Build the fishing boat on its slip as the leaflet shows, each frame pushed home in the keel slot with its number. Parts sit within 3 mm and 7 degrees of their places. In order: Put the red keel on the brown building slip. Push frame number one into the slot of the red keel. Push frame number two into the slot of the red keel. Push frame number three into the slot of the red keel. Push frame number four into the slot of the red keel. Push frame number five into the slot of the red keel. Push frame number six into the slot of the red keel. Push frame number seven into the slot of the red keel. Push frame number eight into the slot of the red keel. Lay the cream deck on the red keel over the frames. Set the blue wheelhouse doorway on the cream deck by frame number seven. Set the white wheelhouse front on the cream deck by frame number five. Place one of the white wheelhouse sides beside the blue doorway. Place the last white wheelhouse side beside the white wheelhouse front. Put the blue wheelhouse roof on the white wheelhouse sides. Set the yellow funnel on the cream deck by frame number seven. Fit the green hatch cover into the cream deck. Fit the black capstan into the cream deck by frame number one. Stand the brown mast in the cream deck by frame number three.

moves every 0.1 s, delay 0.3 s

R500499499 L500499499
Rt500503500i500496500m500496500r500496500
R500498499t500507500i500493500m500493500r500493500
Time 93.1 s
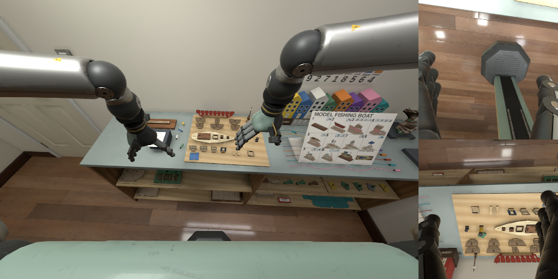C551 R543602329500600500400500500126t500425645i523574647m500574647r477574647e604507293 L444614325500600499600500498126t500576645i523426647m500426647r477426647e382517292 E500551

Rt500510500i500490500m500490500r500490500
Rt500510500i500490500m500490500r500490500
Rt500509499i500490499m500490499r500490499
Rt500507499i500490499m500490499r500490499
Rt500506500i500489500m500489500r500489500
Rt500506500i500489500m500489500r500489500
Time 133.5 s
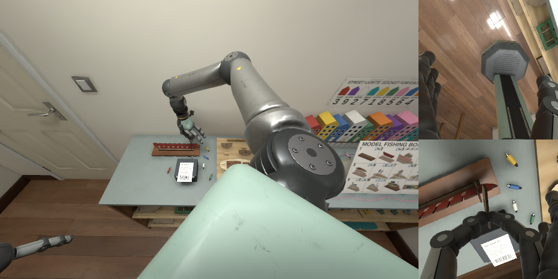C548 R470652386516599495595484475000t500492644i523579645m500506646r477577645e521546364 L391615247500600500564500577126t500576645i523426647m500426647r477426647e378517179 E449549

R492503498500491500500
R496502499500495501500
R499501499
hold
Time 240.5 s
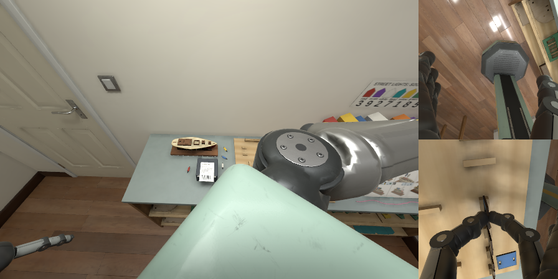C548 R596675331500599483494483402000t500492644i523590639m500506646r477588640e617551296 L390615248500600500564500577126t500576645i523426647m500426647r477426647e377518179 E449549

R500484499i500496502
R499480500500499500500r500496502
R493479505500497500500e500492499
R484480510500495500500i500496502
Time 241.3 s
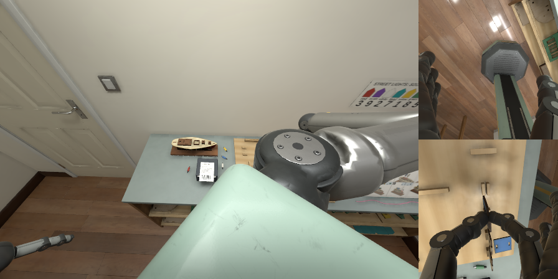C548 R592665334500599483498483401000t500492644i523583643m500506646r477578645e617546296 L390615248500600500564500577126t500576645i523426647m500426647r477426647e377518180 E449549

R455487522500486500500e484502542
R453489521500485500500e479497547
R451491521500483500500e474497549
R451492520500482500500e471502547
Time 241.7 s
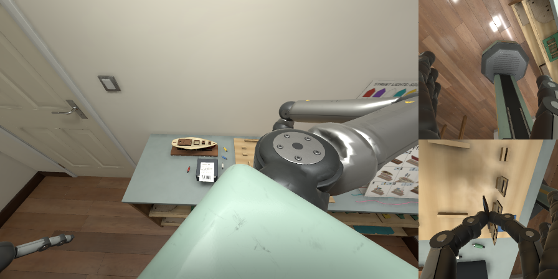C548 R573657344504599484517483403000t500492644i523580644m500506646r477578645e613546308 L390616248500600500564500577126t500576645i523426647m500426647r477426647e377518179 E449549

R451493519500482500500
R450493520500482501500
R450494519500481501500
R450495519500481500500
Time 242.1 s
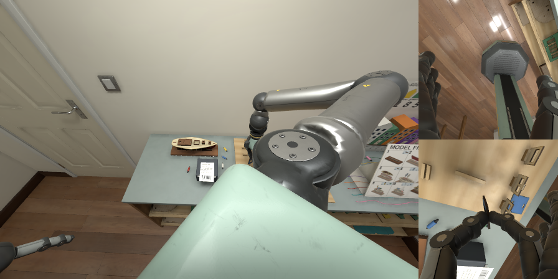C548 R555654352507599485538483409000t500492644i523580644m500506646r477578645e603546329 L390616248500600500564500577126t500576645i523426647m500426647r477426647e377518179 E449549

R450496519500482500500
R449496518500482500500
R449496518501481500500e451506530
R450496518501481500500e448496527
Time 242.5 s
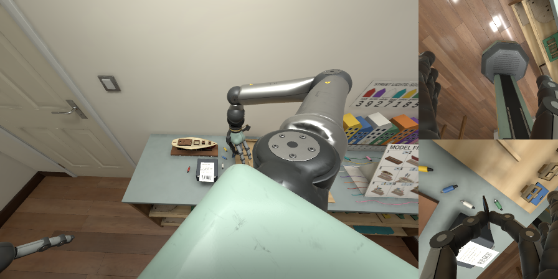C548 R530652363511599487565483426000t500492644i523580644m500506646r477578645e587552346 L390616248500600500564500577126t500576645i523426647m500426647r477426647e377518179 E449549

R450495519501482500500e445488523
R450496518500482500500e443486518
R450496518500482500500e440482514
R451496519501483500500e440482509
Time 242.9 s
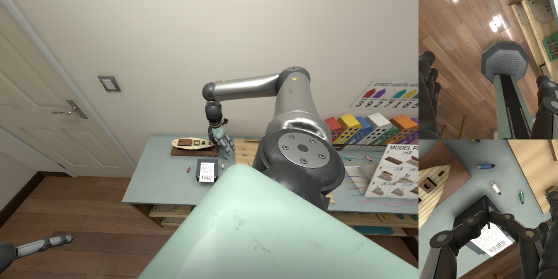C548 R509651371514599491583483447000t500492644i523580644m500506646r477578645e567555358 L390616248500600500564500577126t500576645i523426647m500426647r477426647e377518179 E449549

R450496519501484501500e443488505
R451497518501485501500e444494501
R454500517500487500500e446500498
R457501516500488500500e449504495
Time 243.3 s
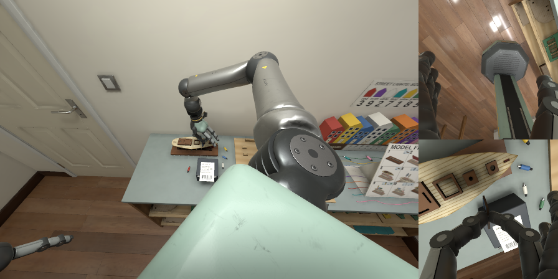C548 R487649380517598495594483471000t500492644i523580644m500506646r477578645e542547365 L391615247500600500564500577126t500576645i523426647m500426647r477426647e378518178 E449549

R463503513501490500500e455505493
R470504511501492501500e461506491
R481505507501495501500
R489504504501497501500
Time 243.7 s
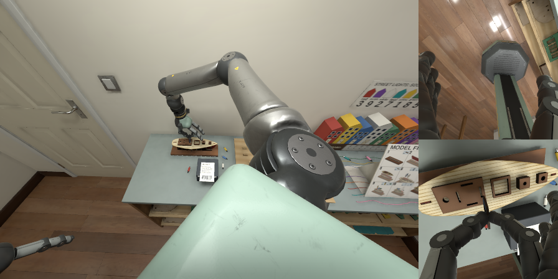C548 R467650388517598497598483490000t500492644i523580644m500506646r477578645e519547364 L391616247500600500564500577126t500576645i523426647m500426647r477426647e378518179 E449549

R496502501
hold
hold
hold
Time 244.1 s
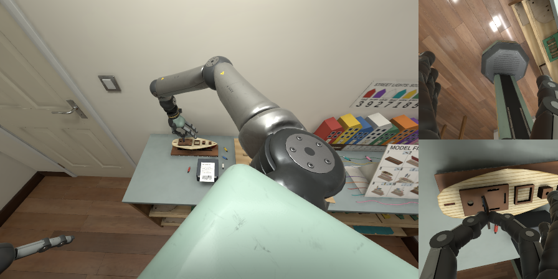C548 R459653391517599499599483496000t500492644i523580644m500506646r477578645e507549361 L391616247500600500564500577126t500576645i523426647m500426647r477426647e378518179 E449549

R501501499
R501503500500500501500
R501503499
R501503498
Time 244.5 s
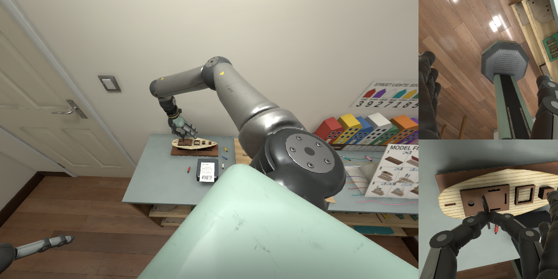C548 R459653391517599500599483496000t500492644i523580644m500506646r477578645e507549361 L391616247500600500564500577126t500576645i523426647m500426647r477426647e378518179 E449549

R501503497
R501502498
R501501499
hold
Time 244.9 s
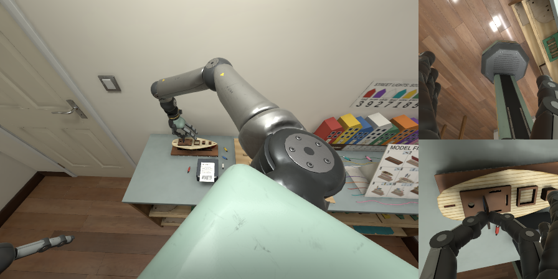C548 R459655391516599499599484496000t500492644i523580644m500506646r477578645e507550361 L391616247501600500564500577126t500576645i523426647m500426647r477426647e378518179 E449549

hold
hold
R501502499
R501505499t500515492i500499500m500475485
Rt500505498m500491496
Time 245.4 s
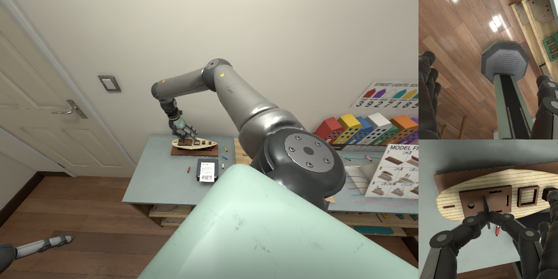C548 R459656391516599499599484496000t500492644i523580644m500506646r477578645e507550361 L391616247501600500564500577126t500576645i523426647m500426647r477426647e378518179 E449549

R501499499t500499500i500501500m500500501
Ri500501500m500501500
Rt500499500
Rt500499500m500500499
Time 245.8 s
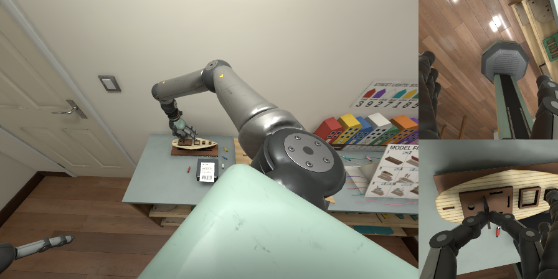C548 R459657391516599499599484496000t500491644i523579645m500507646r477578645e507551362 L391616247500600500564500577126t500576645i523426647m500426647r477426647e378518179 E449549

Rt500497500m500502499
Rt500492500i500507496m500507499r500508496
Rt500491500i500512493m500508500r500514492
Rt500494500i500517489m500506500r500519488
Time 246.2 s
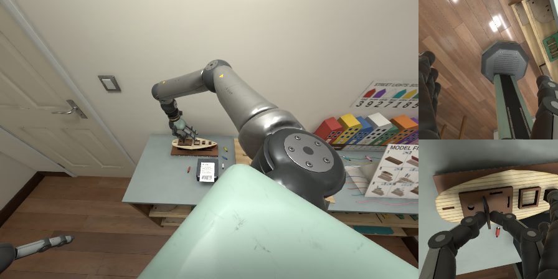C548 R459657391516599499599484496001t500490644i523581644m500509647r477578645e507551361 L391616247501600500564500577126t500576645i523426647m500426647r477426647e378518179 E449549

Rt500498501i500514490r500513491
Ri500509493r500511492
Ri500506495r500507494
R501495499m500500501
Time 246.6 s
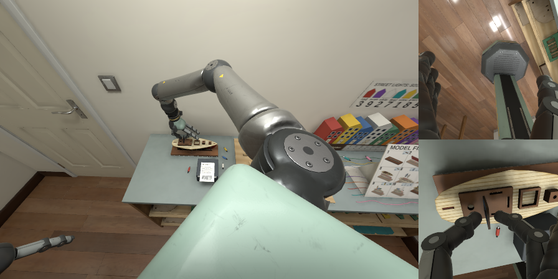C548 R459657391516599499599484496016t500482644i523594636m500516646r477593637e507551361 L391616247500600500564500577126t500576645i523426647m500426647r477426647e378518179 E449549

R501491498
R500485498i500501499r500504496
R501481499t500499500r500504496
R508482496500502500500t500498500m500502500r500504496
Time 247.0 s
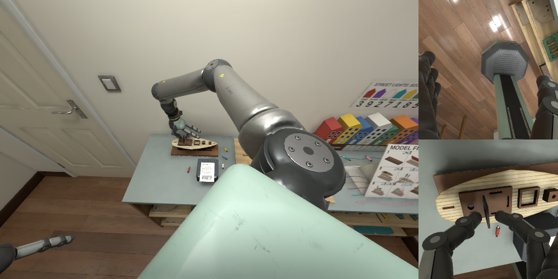C548 R459656391516599499599484496016t500482645i523602630m500517647r477599632e507551361 L391616247501600500564500577126t500576645i523426647m500426647r477426647e378518179 E449549

R517487491499506500500
R526492487500509500500i500502498
R533496484500511500500e531493505
R539499482500513500500r500504496e536492504
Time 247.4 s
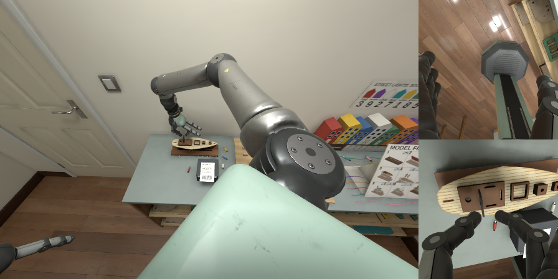C548 R461649390516599499599484494018t500481645i523601631m500517647r477598633e511547362 L391616247501600500564500577126t500576645i523426647m500426647r477426647e378518179 E449549

R543503479499515500500e541498503
R546506477499516500500
R548507476499517499500r500506494
R548508476500518499500
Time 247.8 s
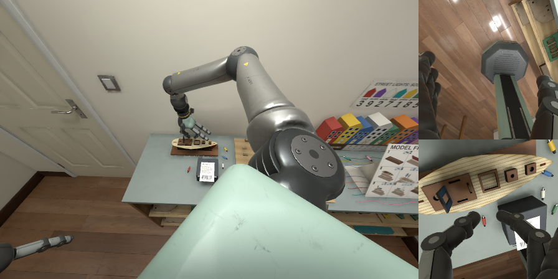C548 R476647383515599497596484476020t500480645i523601631m500518647r477598633e526543365 L391615247501600500564500577126t500576645i523426647m500426647r477426647e378518178 E449549

R549509476500519500500
R548509476499519500500r500504496
R548509475499518500500
R549509475500518499500
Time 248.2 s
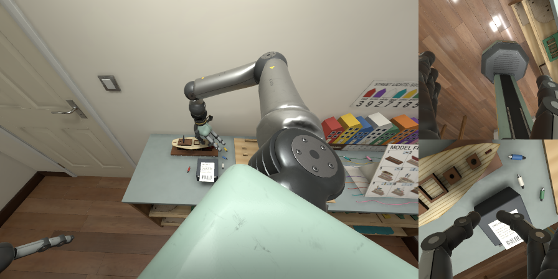C548 R496651373514599493586484452020t500480645i523601631m500518647r477599632e548547364 L391616247501600500564500577126t500576645i523426647m500426647r477426647e378518179 E449549

R548508476500518499500
R548509476499519500500
R548509476499519500500r500504496
R548508476500518500500e544504465
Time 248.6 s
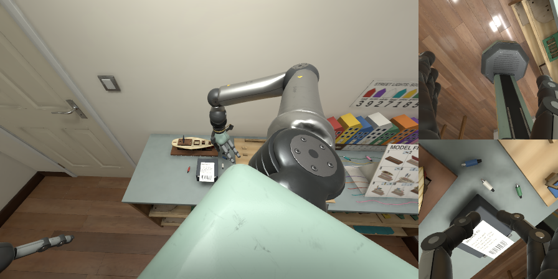C548 R517655363511599489569484430020t500480645i523601631m500518647r477599633e571552356 L390615248501600500564500577126t500576645i523426647m500426647r477426647e377518179 E449549

R549507475500518500500e541495463
R549506476500519499500r500504496e536489462
R549506476500519499500
R548506476500518500500
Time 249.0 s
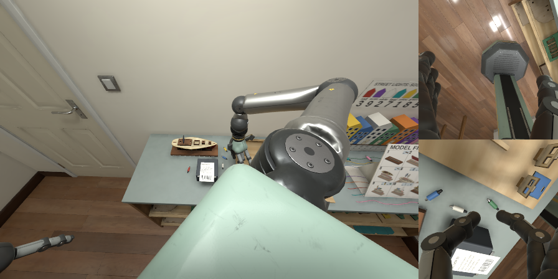C548 R538659352507599485547484413020t500480645i523601631m500518647r477598633e592556341 L390616248501600500564500577126t500576645i523426647m500426647r477426647e377518179 E449549

R548506476500517500500r500504496
R545505477500515500500e522494456
R541505479500514500500e518494459
R536504481500513500500r500507494e512495466
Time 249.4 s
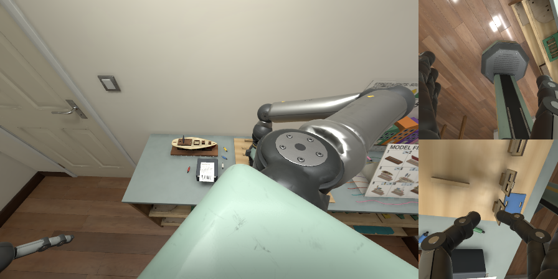C548 R557662344504599484524483404020t500480645i523601631m500518647r477598633e607551323 L390616248501600500564500577126t500576645i523426647m500426647r477426647e377518179 E449549

R530503484500511499500e509496472
R522502489500507500500r500504496
R513501493500504500500r500501499
R506500496
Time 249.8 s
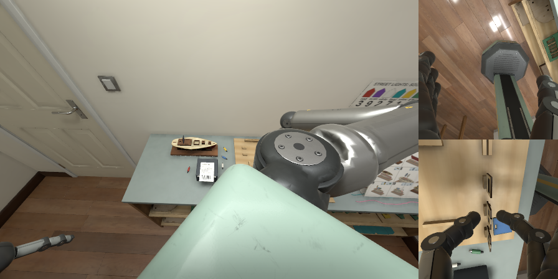C548 R574664335500599483502483401020t500480645i523601631m500518647r477599633e614548305 L390616248500600500564500577126t500576645i523426647m500426647r477426647e377518180 E449549

R502499498r500503497
Rr500503497
hold
R500500498
